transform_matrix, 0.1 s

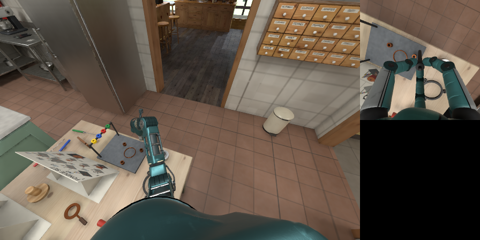R 627 -35 1014, 30 -2 -95, -76 -61 -22, 14, tips 0 -15 152, 13 8 152, -13 7 152. Base. Head -26 49. Camera 100 -34 1679, 59 -29 -75, -43 -90 0
matrix: 0.580 -0.759 0.298 0.627 -0.790 -0.613 -0.023 -0.035 0.200 -0.222 -0.954 1.014; gripper: 0.014; thumb: 0.000 -0.015 0.152; index: 0.013 0.008 0.152; middle: -0.013 0.007 0.152
base: 0.000 0.000 0.000
head: -0.449 0.850

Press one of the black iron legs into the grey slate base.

matrix: 0.656 -0.739 0.150 0.631 -0.748 -0.664 -0.002 -0.004 0.101 -0.111 -0.989 1.002; gripper: 0.000; thumb: 0.000 -0.001 0.144; index: -0.004 -0.005 0.141; middle: 0.004 -0.004 0.142
head: -0.446 0.850
